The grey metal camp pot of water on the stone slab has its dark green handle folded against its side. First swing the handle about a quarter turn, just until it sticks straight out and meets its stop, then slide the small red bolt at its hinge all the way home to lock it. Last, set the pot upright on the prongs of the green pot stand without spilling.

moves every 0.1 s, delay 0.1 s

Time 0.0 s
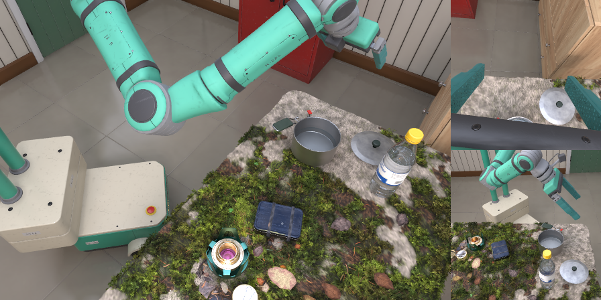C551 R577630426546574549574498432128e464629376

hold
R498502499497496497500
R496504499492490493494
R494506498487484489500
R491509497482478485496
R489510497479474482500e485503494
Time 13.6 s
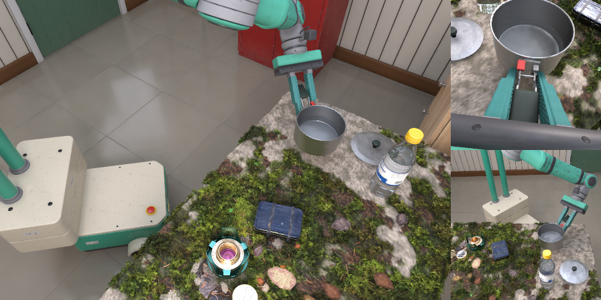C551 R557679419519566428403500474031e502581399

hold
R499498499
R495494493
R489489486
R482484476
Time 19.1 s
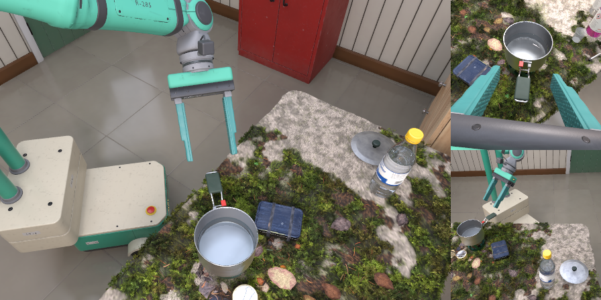C551 R492647358515567427402499479081e414552358

hold
hold
hold
hold
hold
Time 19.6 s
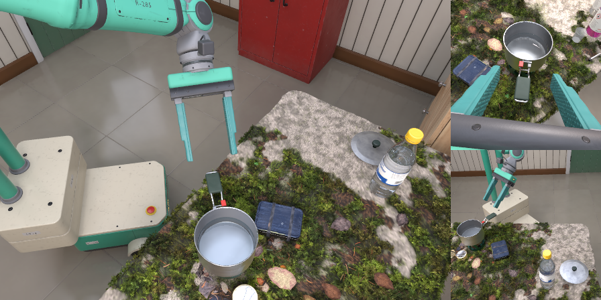C551 R492647358515567427402499479081e414552358

hold
hold
hold
hold
hold
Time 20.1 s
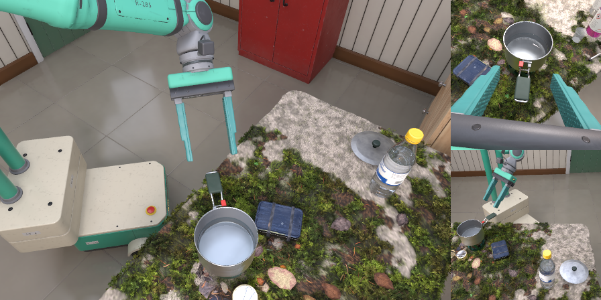C551 R492647358515567427402499479081e414552358

hold
hold
R500500500
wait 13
R500500500
R501500501
done
